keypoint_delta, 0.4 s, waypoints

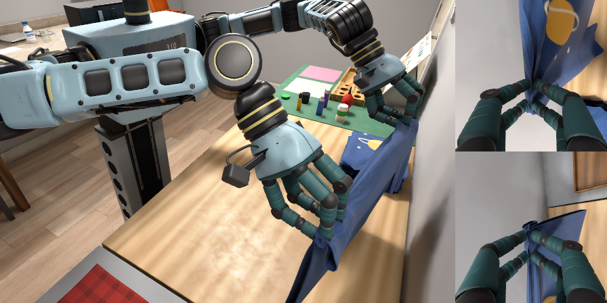R 120 276 234, 52 71 -47, -52 71 48, 1, tips 18 -11 130, 19 7 128, -19 7 129, -19 -9 129. L 354 276 497, 52 71 -48, -52 71 48, 0, tips 18 9 129, 19 -7 128, -19 -9 130, -19 7 128. Base. Camera 584, 0 58 81, 100 0 0

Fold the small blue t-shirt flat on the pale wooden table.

R519479483513475488520472481t500524486i500468477m500467475r500535474 L518480483519474482516470485t500477486i500533476m500535474r500467475 B500500500
